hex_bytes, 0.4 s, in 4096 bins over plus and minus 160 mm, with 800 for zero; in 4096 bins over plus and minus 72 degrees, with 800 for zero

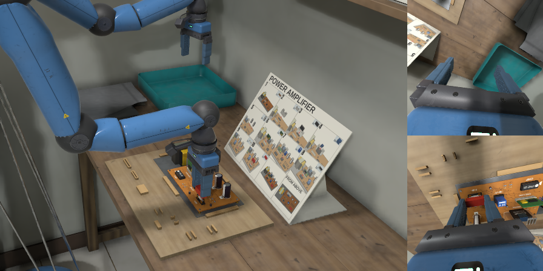R 28 797 1117, 0 100 0, -44 0 90, 42. L -3 594 1589, 0 100 0, -68 0 73, 94. Base. Camera 870, 2 49 87, 100 -4 0

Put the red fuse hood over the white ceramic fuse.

806800874800800800AEB800800800800800800000800800800
